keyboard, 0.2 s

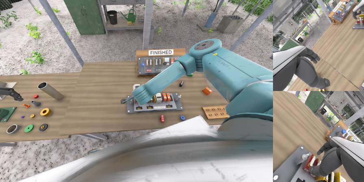R 2 520 296, 0 100 -1, -6 1 100, 29, tips 15 17 125, 15 76 126, 6 44 69. L -487 324 135, 0 100 1, -21 1 -98, 66, tips 15 -6 124, 21 -88 125, 4 -87 125. Base. Head -18 57. Camera 587, 0 84 55, 100 0 0

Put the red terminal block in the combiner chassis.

R> x1 middle 0 -1 2
